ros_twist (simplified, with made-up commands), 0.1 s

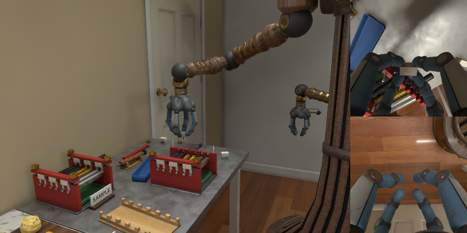R 421 -357 725, 0 -1 -100, 32 95 -1, 31, tips 0 -25 178, 26 0 179, 0 26 178, -26 0 179. L 405 600 916, 1 0 -100, 55 -83 0, 32, tips 0 26 178, 27 0 178, -1 -26 178, -28 0 179. Base. Camera -685 1362 1309, 81 -54 -23, -56 -83 -3

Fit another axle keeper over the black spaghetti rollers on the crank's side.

right_twist: {linear: {x: -0.001, y: 0.003, z: 0.002}, angular: {x: 0.00, y: 0.00, z: 0.00}}
right_gripper: {position: 0.031}
right_thumb: {thumb_x: 0.000, thumb_y: 0.000, thumb_z: 0.000}
right_index: {index_x: 0.000, index_y: 0.000, index_z: 0.000}
right_middle: {middle_x: 0.000, middle_y: 0.000, middle_z: 0.000}
right_ring: {ring_x: 0.000, ring_y: 0.000, ring_z: 0.000}
left_twist: {linear: {x: -0.111, y: 0.098, z: 0.050}, angular: {x: 0.01, y: 0.00, z: -1.58}}
left_gripper: {position: 0.017}
left_thumb: {thumb_x: 0.000, thumb_y: 0.000, thumb_z: 0.000}
left_index: {index_x: 0.000, index_y: 0.000, index_z: 0.000}
left_middle: {middle_x: 0.010, middle_y: -0.002, middle_z: 0.006}
left_ring: {ring_x: 0.000, ring_y: 0.012, ring_z: 0.006}
cmd_vel: {linear: {x: 0.000, y: 0.000}, angular: {z: 0.00}}
